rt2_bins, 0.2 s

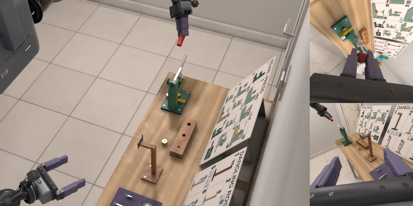R 410 -244 1057, 49 85 -21, 86 -50 0, 94. L 505 511 1047, 37 -65 -66, 64 -34 69, 21. Base. Camera 887 -755 2114, -25 61 -75, 93 37 0

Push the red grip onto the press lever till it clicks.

0 128 128 128 128 128 128 0 132 129 125 128 128 128 255 128 128 128
